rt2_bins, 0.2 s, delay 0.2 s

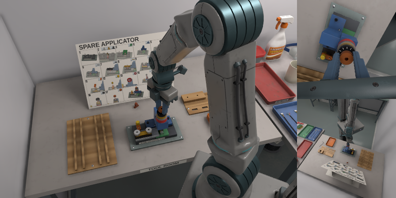R 340 -207 980, 0 0 -100, -91 42 0, 25. Base. Camera 102 371 1677, 31 -62 -72, -90 -43 -2

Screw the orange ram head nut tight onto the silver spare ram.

0 128 128 128 128 128 44 255 128 128 128
